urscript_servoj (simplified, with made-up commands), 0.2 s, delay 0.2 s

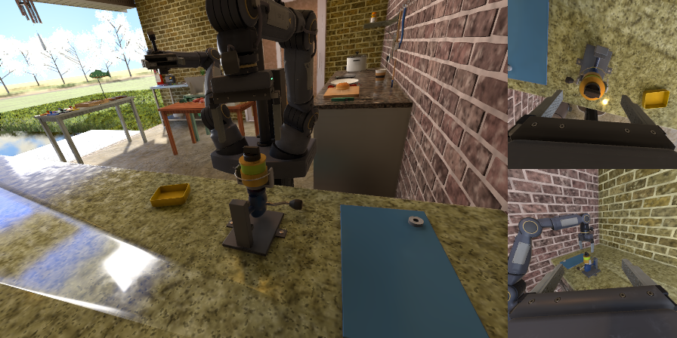R joints -6 -40 -20 118 49 67 96, 283 -216 391, 62 78 -9, 79 -62 4, 110. L joints -19 35 -14 53 -12 95 18, 551 207 233, 0 0 -100, 22 -98 0, 110. Torso joints 575. Base. Camera 967 417 385, -80 -40 -45, -40 91 -11
right: servoj([-0.1101, -0.7002, -0.3499, 2.0580, 0.8623, 1.1659, 1.6705])
right: rq_move(0)
left: servoj([-0.3276, 0.6026, -0.2517, 0.9317, -0.2040, 1.6640, 0.3199])
left: rq_move(0)
set_torso([0.575])
set_base([0.000, 0.000, 0.0000])

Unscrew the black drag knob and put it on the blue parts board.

left: servoj([-0.2877, 0.5954, -0.1693, 0.9413, -0.2499, 1.6591, -0.0802])
left: rq_move(90)
set_base([0.000, 0.000, -0.0004])
